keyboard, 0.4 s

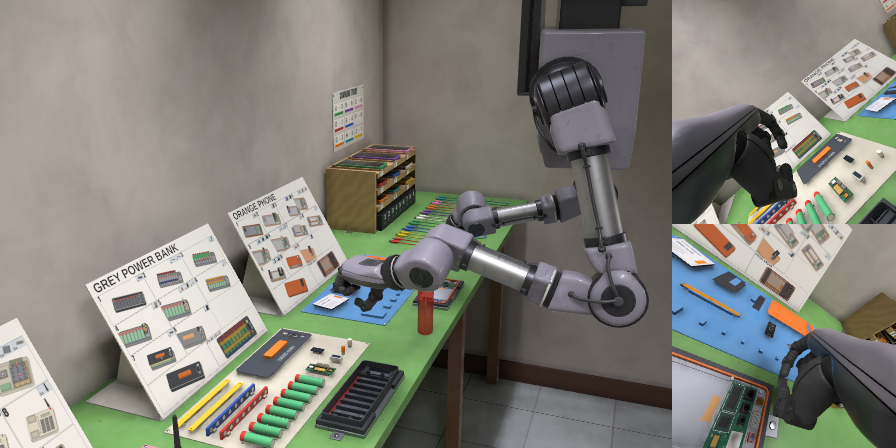R 265 722 1875, 0 100 1, -81 0 58, 3, tips 15 33 108, 22 57 110, 5 44 65, -12 41 58, -27 39 52. L 15 555 1285, -39 87 31, 68 50 -54, 10, tips 16 -29 108, 22 -64 110, 5 -43 74, -11 -40 66, -27 -37 59. Base. Camera 758, -1 30 96, 100 2 0

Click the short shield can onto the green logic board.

R> d22 f10 s54 q2 x3
